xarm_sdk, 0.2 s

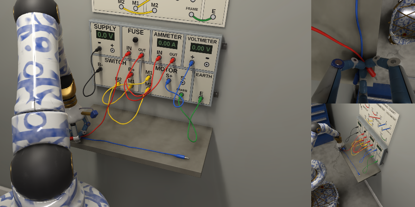R 488 202 820, 10 -11 -99, -87 47 -14, 1, tips 0 -2 131, 10 7 131, -10 6 131. Base. Camera -290 -312 1456, 85 25 -47, 30 -95 5
arm.set_servo_cartesian([488.5, 201.6, 820.0, -171.7, -3.0, -118.7])
arm.set_gripper_position(8)
arm.move_thumb(0.0, -2.2, 130.9)
arm.move_index(10.3, 6.9, 131.2)
arm.move_middle(-10.0, 5.6, 130.6)
base.move(0.0, 0.0, 0.0)

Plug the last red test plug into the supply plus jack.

arm.set_servo_cartesian([488.1, 201.8, 819.5, -171.7, -3.0, -118.7])
arm.set_gripper_position(0)
arm.move_thumb(0.0, 2.1, 128.5)
arm.move_index(4.4, 2.9, 127.3)
arm.move_middle(-5.2, 2.5, 127.9)
base.move(0.1, 0.0, 0.0)
